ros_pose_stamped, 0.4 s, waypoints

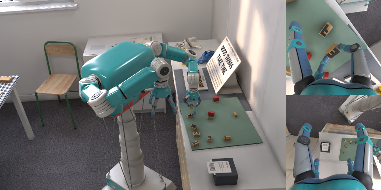R 447 -183 438, -1 0 -100, 0 100 0, 126, tips 0 -73 123, 72 0 123, 0 72 123, -72 0 123. L 319 311 74, -3 4 -100, -78 -62 0, 35, tips 0 24 123, 90 0 114, 0 -24 123, -89 0 113. Base. Camera 1110 -1042 1288, -55 60 -58, 77 63 -8
right_pose: {position: {x: 0.4471, y: -0.1827, z: 0.4384}, orientation: {x: 0.000, y: -1.000, z: -0.001, w: 0.003}}
right_gripper: {position: 0.1261}
right_thumb: {thumb_x: 0.0000, thumb_y: -0.0726, thumb_z: 0.1232}
right_index: {index_x: 0.0724, index_y: 0.0000, index_z: 0.1233}
right_middle: {middle_x: 0.0000, middle_y: 0.0724, middle_z: 0.1233}
right_ring: {ring_x: -0.0724, ring_y: 0.0000, ring_z: 0.1233}
left_pose: {position: {x: 0.3193, y: 0.3114, z: 0.0741}, orientation: {x: -0.901, y: 0.433, z: 0.021, w: 0.010}}
left_gripper: {position: 0.0350}
left_thumb: {thumb_x: 0.0000, thumb_y: 0.0243, thumb_z: 0.1228}
left_index: {index_x: 0.0899, index_y: 0.0000, index_z: 0.1135}
left_middle: {middle_x: 0.0000, middle_y: -0.0242, middle_z: 0.1231}
left_ring: {ring_x: -0.0893, ring_y: 0.0000, ring_z: 0.1135}
base: {forward: 0.0000, left: 0.0000, turn_left: 0.000}

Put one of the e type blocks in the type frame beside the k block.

right_pose: {position: {x: 0.4465, y: -0.1825, z: 0.4392}, orientation: {x: 0.000, y: -1.000, z: 0.000, w: 0.001}}
left_pose: {position: {x: 0.3067, y: 0.3823, z: 0.0841}, orientation: {x: -0.986, y: 0.166, z: 0.028, w: -0.014}}
left_gripper: {position: 0.0201}
left_thumb: {thumb_x: 0.0000, thumb_y: 0.0221, thumb_z: 0.1233}
left_index: {index_x: 0.0900, index_y: 0.0000, index_z: 0.1131}
left_middle: {middle_x: 0.0000, middle_y: -0.0207, middle_z: 0.1219}
base: {forward: 0.0000, left: 0.0000, turn_left: 0.001}
